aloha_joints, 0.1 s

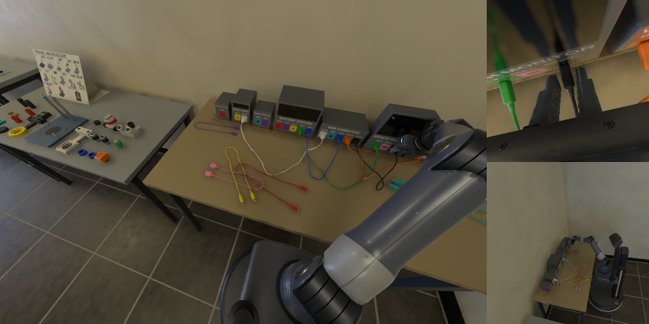R joints 32 53 51 19 52 -41, 668 -315 61, 48 0 -88, 0 -100 0, 20. Torso joints 414. Base. Camera 13 176 593, 58 19 -79, 31 -95 0
[0.563, 0.931, 0.895, 0.335, 0.911, -0.716, 0.18, 0.414, 0.000, 0.000, 0.000]

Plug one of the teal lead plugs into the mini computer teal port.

[0.569, 0.907, 0.905, 0.333, 0.927, -0.717, 0.18, 0.414, 0.000, 0.000, 0.000]
